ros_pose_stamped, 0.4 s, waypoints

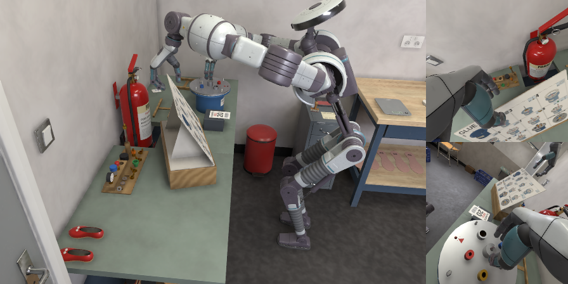R 664 -144 218, 2 3 -100, -6 100 3, 45, tips 21 25 153, 30 90 154, 6 91 155. L 698 437 415, -28 -14 -95, -85 -43 31, 49, tips 21 -24 153, 30 -93 155, 6 -93 154. Base. Camera 214 1681 1006, 19 -81 -56, -97 -24 3
right_pose: {position: {x: 0.6639, y: -0.1440, z: 0.2183}, orientation: {x: -0.030, y: 0.999, z: 0.017, w: 0.013}}
right_gripper: {position: 0.0452}
right_thumb: {thumb_x: 0.0211, thumb_y: 0.0251, thumb_z: 0.1533}
right_index: {index_x: 0.0296, index_y: 0.0905, index_z: 0.1544}
right_middle: {middle_x: 0.0060, middle_y: 0.0910, middle_z: 0.1545}
left_pose: {position: {x: 0.6975, y: 0.4375, z: 0.4154}, orientation: {x: 0.841, y: -0.518, z: -0.080, w: 0.136}}
left_gripper: {position: 0.0489}
left_thumb: {thumb_x: 0.0211, thumb_y: -0.0235, thumb_z: 0.1529}
left_index: {index_x: 0.0297, index_y: -0.0930, index_z: 0.1545}
left_middle: {middle_x: 0.0060, middle_y: -0.0928, middle_z: 0.1543}
base: {forward: 0.0000, left: 0.0000, turn_left: 0.000}

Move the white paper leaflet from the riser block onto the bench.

right_pose: {position: {x: 0.6640, y: -0.1437, z: 0.2182}, orientation: {x: -0.030, y: 0.999, z: 0.017, w: 0.012}}
right_gripper: {position: 0.0449}
right_thumb: {thumb_x: 0.0209, thumb_y: 0.0248, thumb_z: 0.1533}
right_index: {index_x: 0.0298, index_y: 0.0913, index_z: 0.1543}
right_middle: {middle_x: 0.0061, middle_y: 0.0911, middle_z: 0.1545}
left_pose: {position: {x: 0.6769, y: 0.4222, z: 0.3282}, orientation: {x: 0.839, y: -0.520, z: -0.082, w: 0.135}}
left_gripper: {position: 0.0497}
left_thumb: {thumb_x: 0.0209, thumb_y: -0.0232, thumb_z: 0.1529}
left_index: {index_x: 0.0297, index_y: -0.0932, index_z: 0.1545}
left_middle: {middle_x: 0.0060, middle_y: -0.0924, middle_z: 0.1540}
base: {forward: 0.0000, left: 0.0001, turn_left: 0.000}
